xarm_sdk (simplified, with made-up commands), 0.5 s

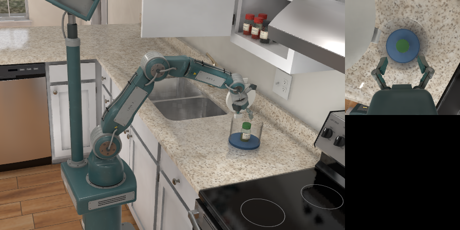R 645 -70 149, 48 15 -86, 32 -95 1, 63. Camera -442 -1406 930, 43 79 -43, 89 -45 6
arm.set_servo_cartesian([645.5, -69.8, 149.1, 179.2, -30.2, 19.2])
arm.set_gripper_position(763)

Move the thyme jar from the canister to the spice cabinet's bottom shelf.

arm.set_servo_cartesian([661.0, -64.7, 114.3, 179.3, -30.2, 19.2])
